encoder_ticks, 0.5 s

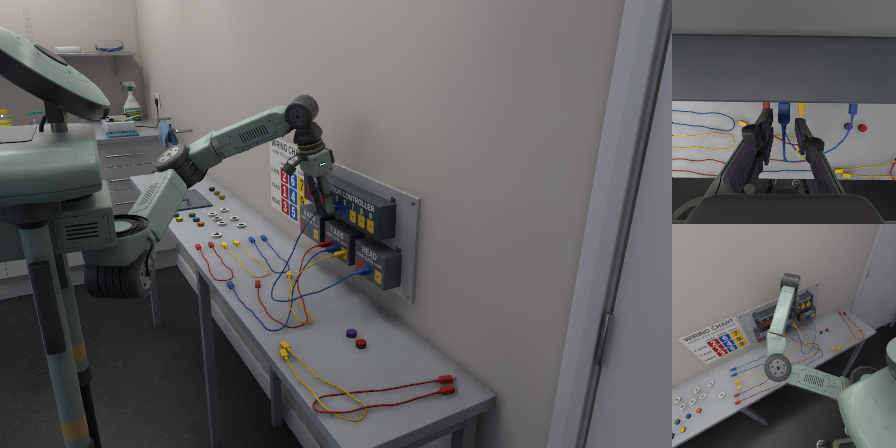R joints -63 111 63 95 76 102 136, 732 95 256, 26 3 -96, 10 -100 0, 28. Torso joints 598. Base. Camera 212 -1123 678, 39 86 -34, 91 -41 1
1330,3309,2768,3124,2918,3212,3598,28,598,0,0,2048

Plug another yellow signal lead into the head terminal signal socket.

1262,3328,2678,3211,2891,3213,3554,28,598,0,0,2048
